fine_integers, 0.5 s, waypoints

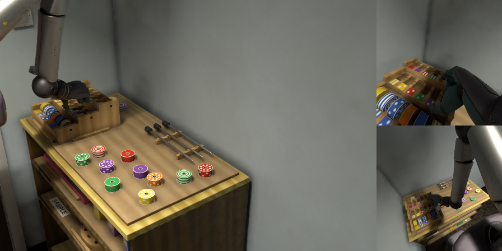R 442 168 126, 19 48 -86, 95 13 29, 43, tips 15 7 125, 15 86 126, 7 44 74, -10 40 65, -22 40 59. Base. Camera -114 -1224 784, 54 70 -46, 79 -61 0
44247,16829,12580,-18221,-22394,-7622,4291,1536,725,12465,1515,8644,12587,665,4388,7358,-1014,4045,6539,-2220,4033,5861,0,0,0

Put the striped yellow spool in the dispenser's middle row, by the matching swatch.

63013,28800,12430,-18159,-25482,-833,4298,1534,744,12467,1519,8664,12587,666,4390,7369,-1018,4031,6537,-2123,3936,5932,-6,-12,0
